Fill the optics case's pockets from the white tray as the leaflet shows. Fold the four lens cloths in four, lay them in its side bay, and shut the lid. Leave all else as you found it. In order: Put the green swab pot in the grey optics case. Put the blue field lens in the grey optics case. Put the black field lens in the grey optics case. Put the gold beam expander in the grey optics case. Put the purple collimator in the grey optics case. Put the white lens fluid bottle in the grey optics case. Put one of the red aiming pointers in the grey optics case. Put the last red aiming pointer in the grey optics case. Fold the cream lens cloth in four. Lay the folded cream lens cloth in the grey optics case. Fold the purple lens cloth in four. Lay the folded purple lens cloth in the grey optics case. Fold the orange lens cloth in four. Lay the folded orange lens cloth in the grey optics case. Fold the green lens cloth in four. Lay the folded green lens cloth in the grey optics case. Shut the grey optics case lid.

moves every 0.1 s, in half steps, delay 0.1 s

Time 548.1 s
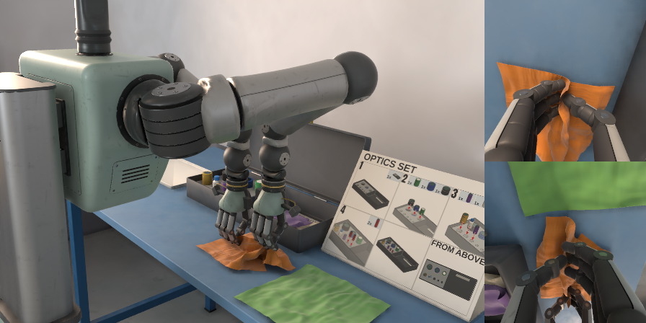C519 R523651541500600500424500435000t500494643i523504644m500511647r477504644e552537488 L500661570500600500576500565000t500505642i523492645m500487646r477492645e447551605

Lt500495498i500502500m500506498
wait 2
Lm500507498
R497496500 L497496500t500495498r500501500
R497492500 L497490500
R500486500 L498482501i500501500
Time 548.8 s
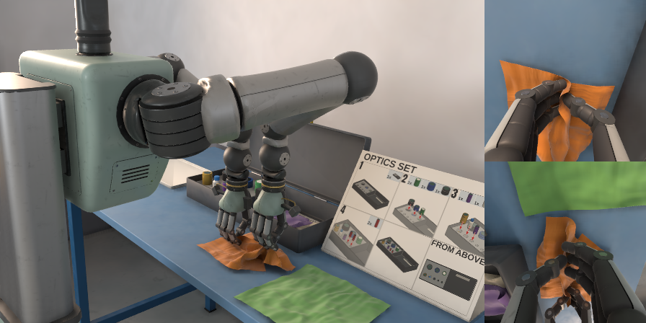C519 R523650541500600500424500435000t500494643i523504644m500511647r477504644e552537488 L499661570500600500576500565000t500505642i523493645m500487646r477493645e447551605

R500482500e499484498 L497474502t500494498
R500478500 L495470504r500501500
R501478502 L494470502i500502500m500508498
R501478504 L494472502t500494497i500502499r500502499
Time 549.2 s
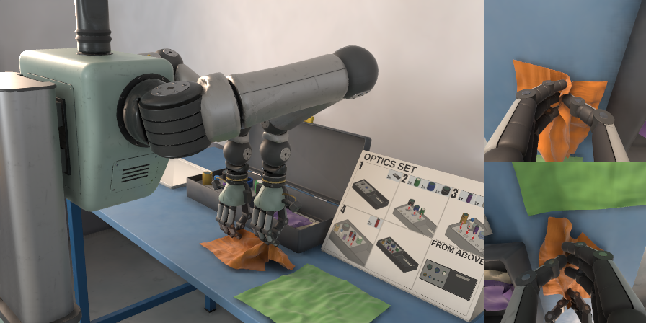C519 R523647542500600500424500435000t500494643i523504644m500511647r477504644e551534487 L499655570500600500576500565000t500504643i523494645m500487647r477494645e446547606

R502478506 L496472505
R502478506 L496470505m500509497
R502480506 L498472507
R502480506 L499472508
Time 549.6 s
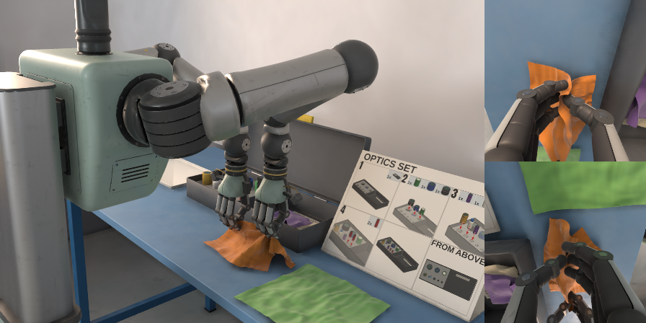C519 R524642543500600500424500435000t500494643i523504644m500511647r477504644e551531486 L499649571500600500576500565000t500504643i523495644m500487647r477495644e444543607

R501480507 L500472510
R502478509 L501472512
R501478507 L501472512
R502480506 L500474510
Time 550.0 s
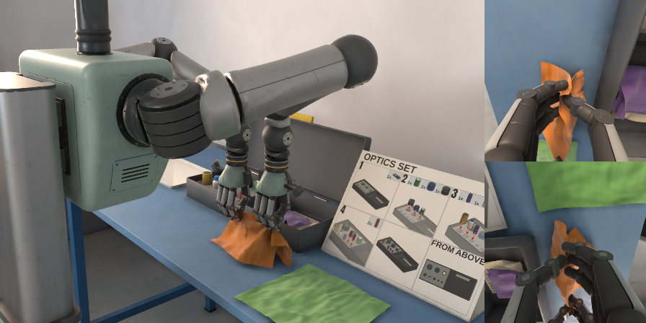C519 R524638545500600500424500435000t500494643i523504644m500511647r477504644e550529486 L499643574500600500576500565000t500504643i523495644m500487647r477495644e442540608

R503480508 L500474510
R502480509 L500472510
R501480507 L501472512
R501480507 L500474510
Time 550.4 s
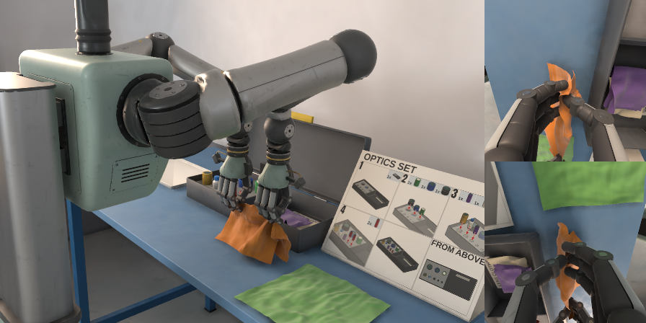C519 R525634547500600500424500435000t500494643i523504644m500511647r477504644e550527486 L500638576500600500576500565000t500504643i523495644m500487647r477495644e440536609

R501484504 L501480507
R500490500 L501488504
L498494501
R499498498
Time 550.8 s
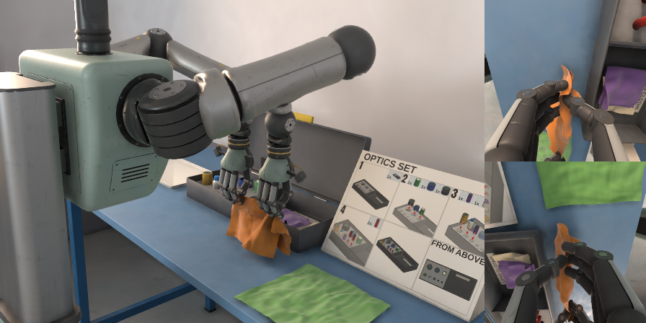C519 R526631548500600500424500435000t500494643i523504644m500511647r477504644e549525486 L500634578500600500576500565000t500504643i523495644m500487647r477495644e439535609

hold
hold
hold
hold
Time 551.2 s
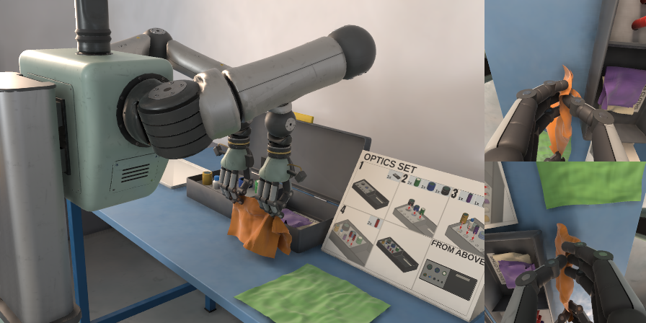C519 R526631548500600500424500435000t500494643i523504644m500511647r477504644e549525486 L500634578500600500576500565000t500504643i523495644m500487647r477495644e439535609

hold
hold
hold
R495504496 L495504496
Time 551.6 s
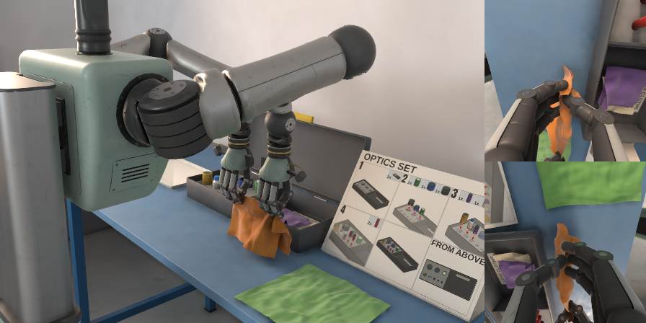C519 R526631548500600500424500435000t500494643i523504644m500511647r477504644e549525486 L500634578500600500576500565000t500504643i523495644m500487647r477495644e439535609

R492512493 L492510493
R487518490 L487516490
R485520487 L485520487e500508503
R483522485 L482520486500500497500e500506500
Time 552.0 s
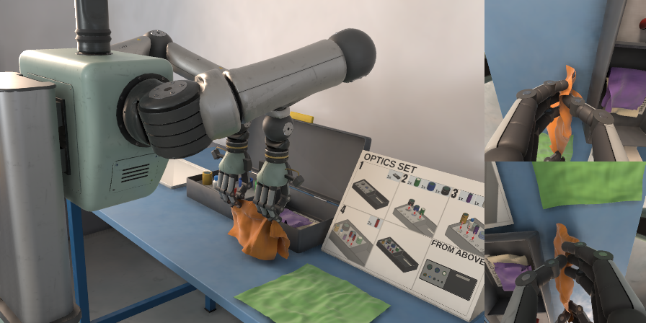C519 R524635546500600500424500435000t500494643i523504644m500511647r477504644e550528487 L498638576500600500576500565000t500504643i523495644m500487647r477495644e439537609

R482520483502500499500e499508506 L481516485e497510502
R479518483503500498500 L479514483502500496500
R478516482502500496500 L478514482
R478516482502500496500 L478514482503500498500
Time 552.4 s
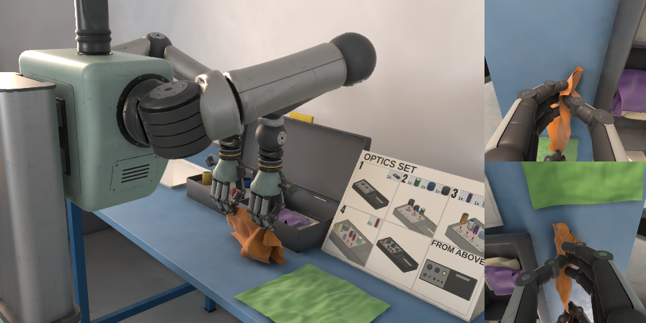C519 R520639543501600502424502435000t500494643i523504644m500511647r477504644e550529487 L494641573502600501576498565000t500504643i523495644m500487647r477495644e438538610

R478516482503500498500 L478516482503500498500
R478516482503500498500 L478516482502500496500
R480516480504500495500 L479514483502500496500
R478518482504500495500 L479514483505500496500
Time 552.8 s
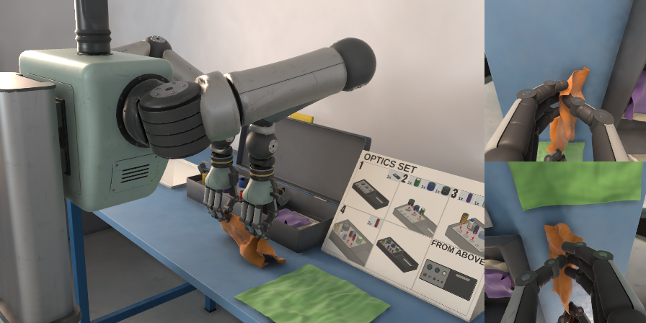C519 R516643540504600504424505435000t500494643i523504644m500511647r477504644e550531488 L490645570504600503576495565000t500504643i523495644m500487647r477495644e438540611

R479518483505500496500 L479516483505500496500
R479518483505500496500 L479518483504500495500
R479518483504500495500 L481518482504500495500
R479520483504500495500 L479516483505500494500
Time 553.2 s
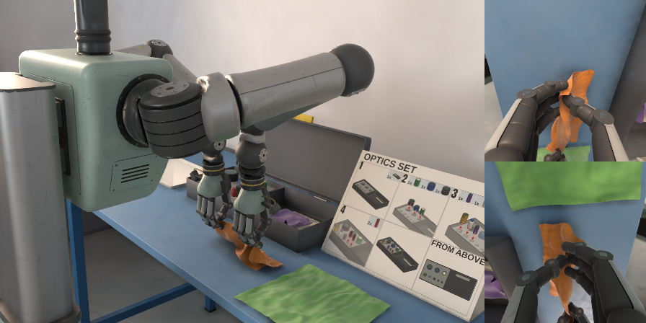C519 R511648536508599507424511436000t500494643i523504644m500511647r477504644e550535490 L486649566508599507576490564000t500504643i523495644m500487647r477495644e439544611

R479520483504500495500 L479516483505500494500
R481520482504500495500 L479518483504500495500
R481520482505500496500 L481518482505500496500
R481520485505500496500e490514520 L481516482505500496500
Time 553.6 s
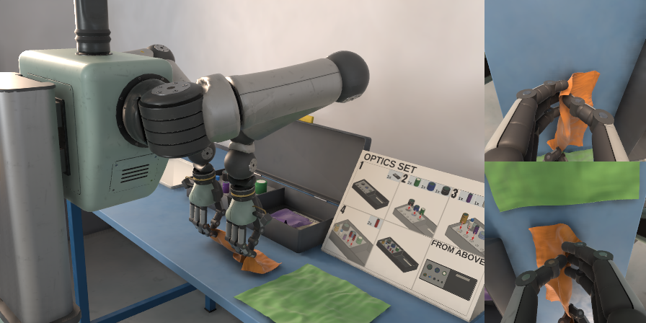C519 R507652532512599510425515436000t500494643i523504644m500511647r477504644e549539493 L482653562512599510575484564000t500504643i523495644m500487647r477495644e441547610

R481520482504500495500e488514524 L479516483504500495500
R481520482505500494500 L479518483504500495500
R481520485 L479518483504500495500
R479518483502500496500 L479516483505500496500
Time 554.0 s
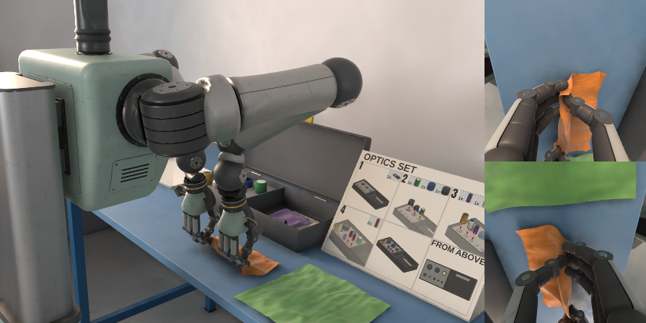C519 R504657529515598513425520436000t500494643i523504644m500511647r477504644e547541497 L478657559515598513575480563000t500504643i523495644m500487647r477495644e442550609

R481518482502500496500 L481514485503500498500e514510492
R483514485503500498500 L485512487
R487508490 L488508491502500499500
L492502493
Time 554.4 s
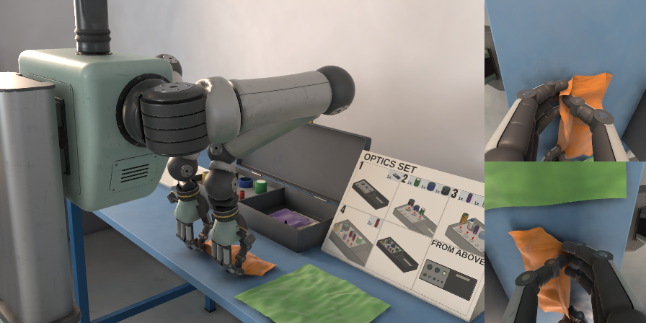C519 R500661526517597515426522437000t500494643i523504644m500511647r477504644e545546502 L475661557517597515574478563000t500504643i523495644m500487647r477495644e446553606

hold
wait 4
L499500498
L500500497
hold
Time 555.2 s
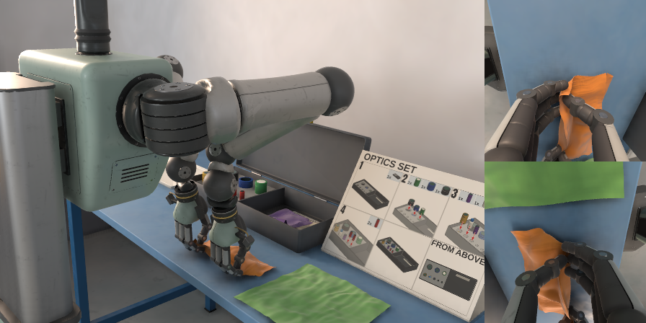C519 R500661526517597515426522437000t500494643i523504644m500511647r477504644e545547502 L474661556517597515574477563000t500504643i523495644m500487647r477495644e446553606

hold
hold
R498498497t500505498m500493498r500500501 L496498498t500495497m500508497r500501500
R496498495t500501500i500503502m500496499r500503502 L495496496t500500499i500497501m500506498r500498501
R495498496497500502500t500492502i500509503m500502500r500509502 L495496496497500502500t500509502i500492502m500500499r500492502
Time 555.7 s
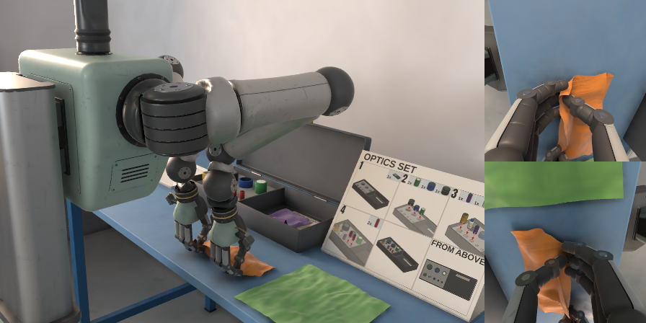C519 R500660526517597515426522437000t500494643i523504644m500511647r477505645e545546502 L474660556517597515574478563000t500505642i523495644m500487647r477494645e446553606

R495498496493500508500t500494502i500507502m500501500r500506501 L496498495493500508500t500508503i500494503m500502500r500495502
R495498496490500510500t500490502i500508501m500504500r500507501 L496500498491500512500t500511503i500493502m500497500r500493502
R496500495490500513500t500496501i500502500m500501500r500502500 L495500496490500513500t500505501i500497501m500499500r500497501
R494502495490500513500t500495500i500504500m500504500r500504500 L492502493489500511500t500506500i500495500m500496500r500495500
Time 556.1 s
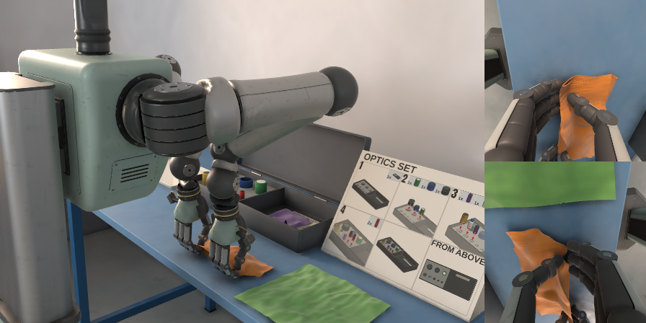C519 R499660525511599509425514436008t500487645i523512646m500513647r477512646e546546500 L473661555511599510576486564008t500513645i523488647m500487647r477488647e444553607

R488502491490500510500t500498500i500501500m500501500r500501500 L490502490490500510500t500501500i500499500m500499500r500499500
R485502487492500509500t500495500i500505500m500505500r500505500 L486502488492500509500t500504500i500496500m500496500r500496500
R482500483493500508500t500498500i500502500m500502500r500502500 L481502485493500508500t500501500i500499500m500499500r500499500
R478500482t500495500i500505500m500505500r500505500 L478500482t500505500i500495500m500495500r500495500
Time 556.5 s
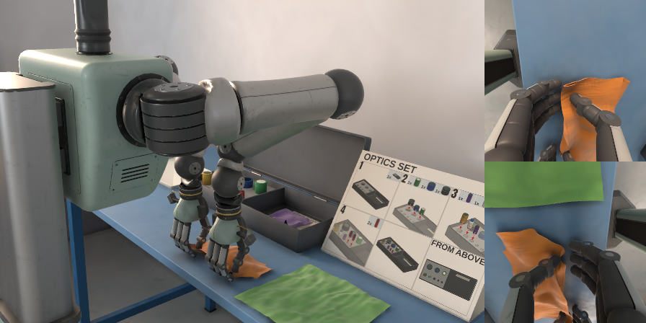C519 R497661523503600502424504435015t500483645i523515646m500516647r477516646e548547497 L471661553503600503576496565015t500517645i523485647m500485647r477485647e442554609

R477500480t500497500i500502500m500501500r500502500 L477498480t500501500i500499500m500499500r500499500
R477498480t500493500i500505500m500504500r500504500 L478496482t500504500i500496500m500496500r500496500
R479494483t500496500i500502500m500502500r500502500e493498511 L479494483t500501500i500499500m500499500r500499500
R486486488498500501500t500493500i500504500m500505500r500505500e496490505 L485486487498500501500t500505500i500496500m500496500r500496500
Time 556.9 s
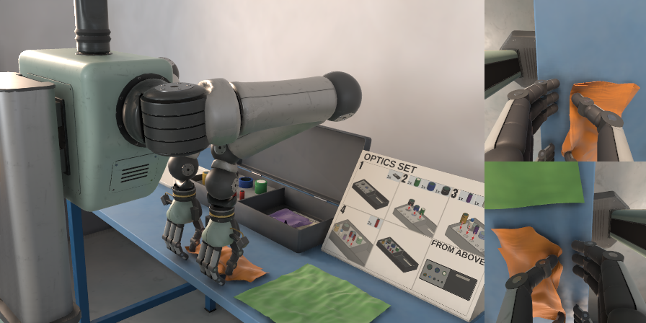C519 R492661519502600501424503435023t500478645i523519646m500519647r477519646e548548498 L466661549502600502576497565021t500520645i523482647m500481647r477481647e443555608

R491476492t500498500i500502500m500502500r500502500e502480496 L491476492t500501500i500499500m500499500r500499500
R499468498500500503500t500497500i500505500m500505500r500505500e504470489 L500468500498500501500t500504500i500496500m500496500r500496500
R506462505498500504500t500499500i500503500m500503500r500502500e508466478 L508462507498500504500t500501500i500499500m500499500r500499500
R517456515498500501500t500496500i500505500m500505500r500505500 L518456514t500504500i500496500m500496500r500496500e489460506
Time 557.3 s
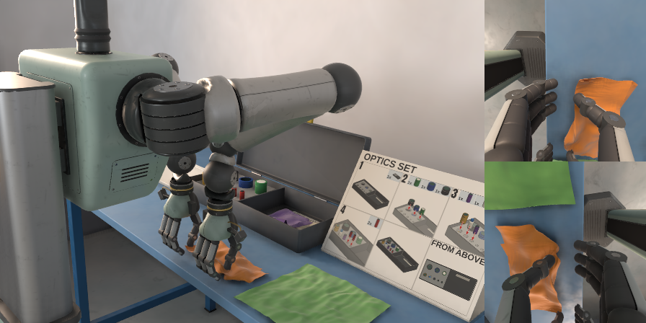C519 R491654519500600501424500435032t500474645i523524647m500524647r477524646e548542497 L466654549500600500576500565027t500523645i523478647m500478647r477478647e442550609

R523456520t500499500i500502500m500502500r500502500 L525456519t500501500i500499500m500499500r500499500e486460508
R531458527t500496500i500504500m500504500r500505500 L530458525t500504500i500496500m500496500r500496500e485462507
R534462532t500499500i500501500m500501500r500502500 L533462530t500501500i500499500m500499500r500499500
R537468532t500495500i500504500m500504500r500504500 L537468532t500504500i500496500m500496500r500496500
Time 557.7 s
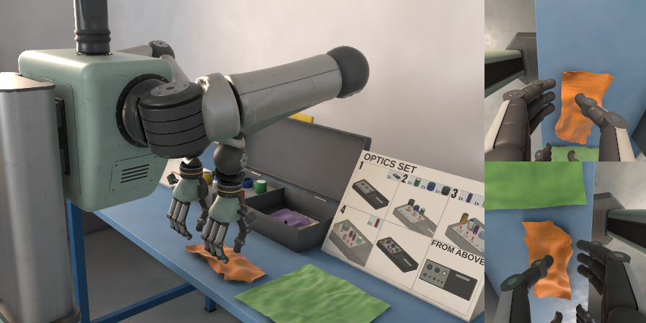C519 R498645524500600500424500435038t500471645i523527647m500527647r477528647e549534491 L472645554500600500576500565033t500526645i523476647m500475647r477475647e439542610

R536474530t500493500i500507500m500507500r500507500 L536474530t500507500i500494500m500494500r500494500
R532482528r500506500 L532482528t500510500i500490500m500491500r500491500
R526488523 L526488523
R515494513 L515494513
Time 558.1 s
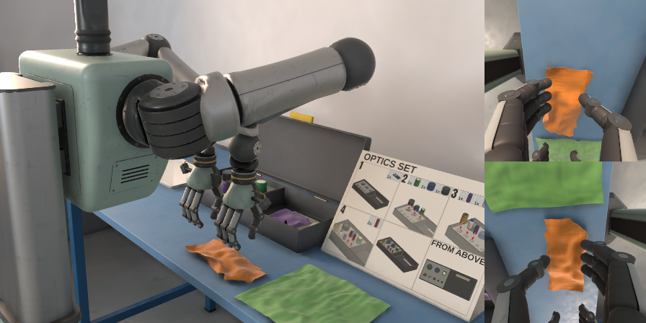C519 R505641531500600500424500435050t500465645i523533647m500533647r477533647e550531488 L480641560500600500576500565048t500533645i523467647m500468647r477468647e437539611

hold
hold
hold
Lm500499500
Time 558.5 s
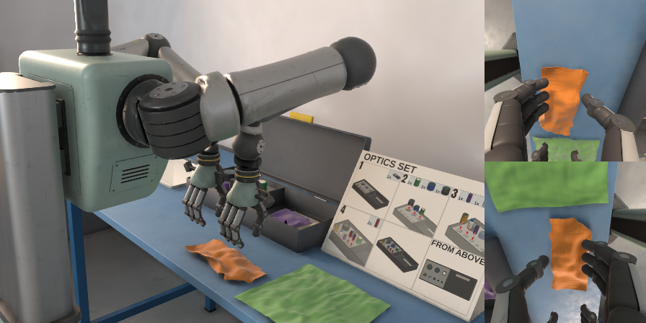C519 R506641531500600500424500435051t500465645i523534647m500534647r477534647e550531487 L480641561500600500576500565052t500536645i523466647m500466647r477466647e437539611

hold
R497498500500504500500t500496500i500503500m500503500r500503500 L492498506
R496498501500512500500t500493500i500507500m500507500r500507500 L481494517
R494500502500522500500t500490500i500510500m500510500r500510500 L468488530
R491500505500530500500 L455484543
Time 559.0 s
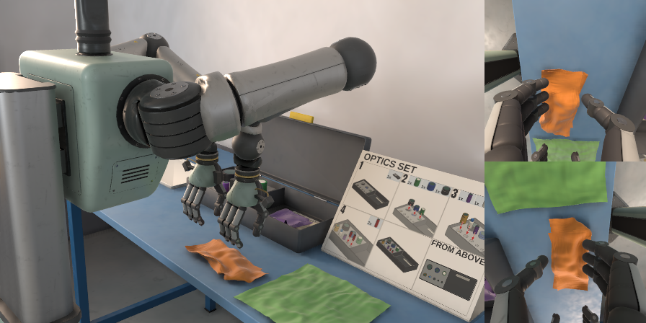C519 R506641531500600500420500440059t500461645i523538647m500538647r477538647e550531488 L478640564500600500576500565052t500536645i523466647m500466647r477466647e432538614

R489500506500534500500t500495500 L448484550e429484529
R491500505500536500500 L449484549
R492502503500536500500 L449482549
R492502503500536500500e494504512 L448482550
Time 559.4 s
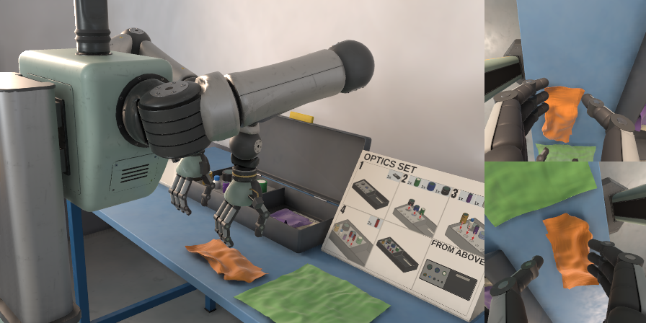C519 R504641533500600500407500463071t500455645i523544647m500544647r477544647e550533489 L467637575500600500576500565052t500536645i523466647m500466647r477466647e416535620

R492500503499536498500 L448482550
R491500505499534498500 L449484549
R491500505500534500500 L455486543
R492500503500534500500 L468488530
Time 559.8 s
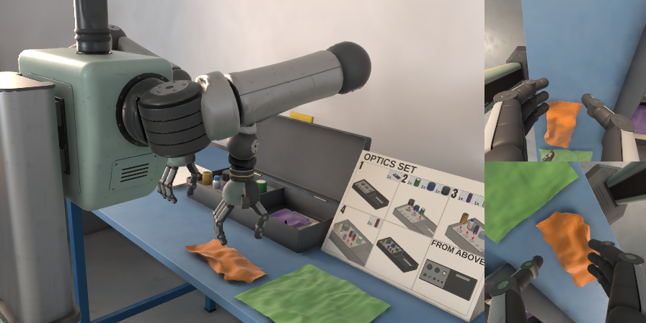C519 R503642534500600500401500486071t500455645i523544647m500544647r477544647e549534491 L457634585500600500576500565052t500536645i523466647m500466647r477466647e402534622

R494502502502536499500 L482492516
R492502503502536499500 L494496505
R491504505500534500500
R489508506500534500500
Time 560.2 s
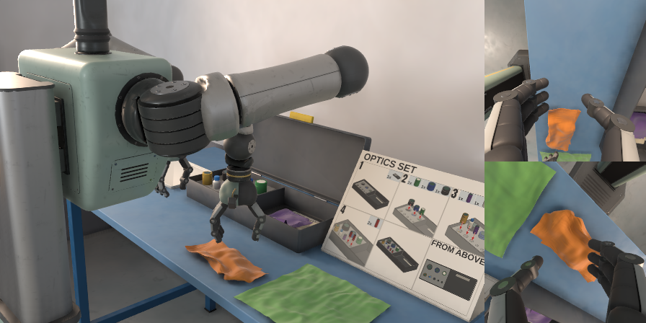C519 R501642535501600500401501516071t500455645i523544647m500544647r477544647e549536494 L453632589500600500576500565052t500536645i523466647m500466647r477466647e394534623

R488512507501534502500
R486512508501536502500e496512511
R486514508500536500500 Le502492499
R487514510500534500500
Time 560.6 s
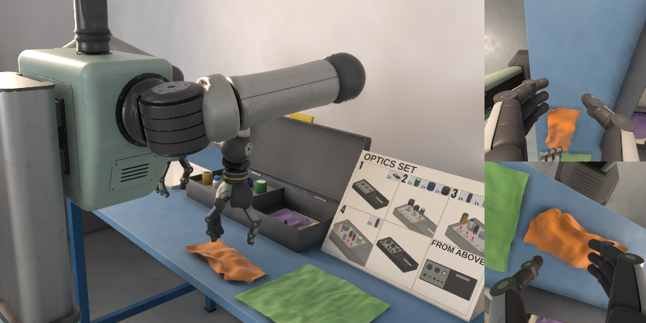C519 R498645537500600500409500542071t500455645i523544647m500544647r477544647e547540497 L453633589500600500576500565052t500536645i523466647m500466647r477466647e394533623

R486514508500534500500
R486514508500536500500
R486516508501534502500
R488516507503534500500
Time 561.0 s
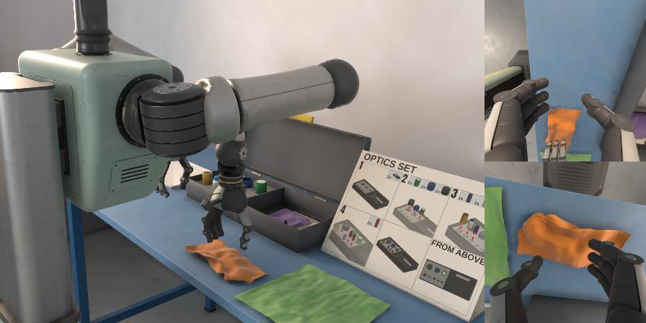C519 R496648540500600500422500562071t500455645i523544647m500544647r477544647e546543500 L453632589500600500576500565052t500536645i523466647m500466647r477466647e394533622

R489518506502530499500
R492522503500518500500
R496528501500508500500
R499530498
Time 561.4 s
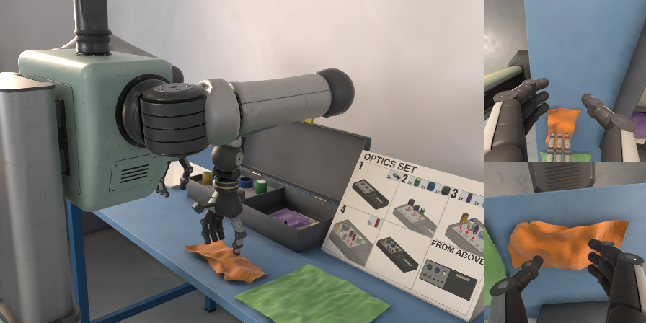C519 R493653542500600500436499577071t500455645i523544647m500544647r477544647e545548502 L453632589500600500576500565052t500536645i523466647m500466647r477466647e394533622

R500528497
R499524498e495512506
R499520498
R499516496
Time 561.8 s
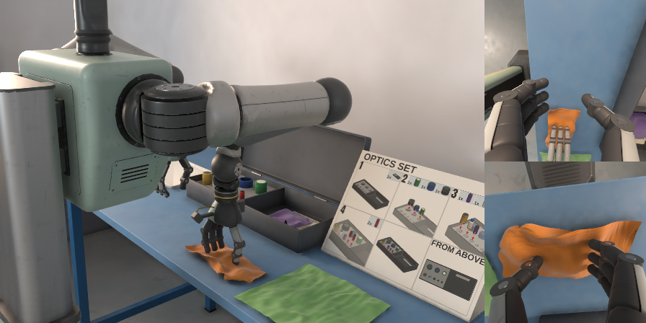C519 R493660542500600501437500578071t500455645i523544647m500544647r477544647e544553503 L453632589500600500576500565052t500536645i523466647m500466647r477466647e394533622

R499512496
R500508497
hold
hold
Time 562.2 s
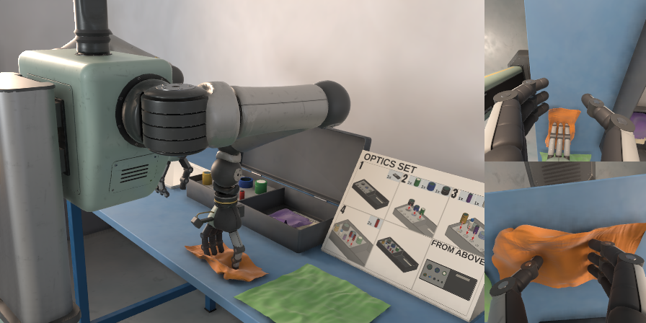C519 R493662542500600501437499578071t500455645i523544647m500544647r477544647e544554503 L453632589500600500576500565052t500536645i523466647m500466647r477466647e394533622

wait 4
R502504496t500501500i500499500m500499500r500499500
R504504495t500506500i500497500m500497500r500497500
Rt500511499i500494500m500495500r500494500
R504502492t500514499i500493500m500493500r500493500
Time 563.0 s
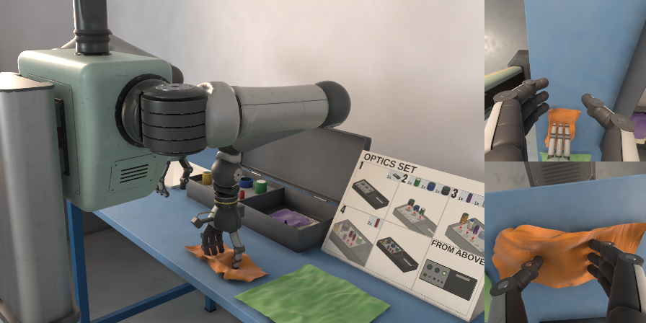C519 R493662542500600501437499578067t500458645i523542646m500542647r477542646e544554503 L453632589500600500576500565052t500536645i523466647m500466647r477466647e394533622

R504504492t500513499i500493500m500492500r500492500
R504504492t500511498i500492499m500491499r500492499
R505502491t500510498i500491499m500491499r500491499 L500498497
R505502491t500508499i500492500m500492500r500492500
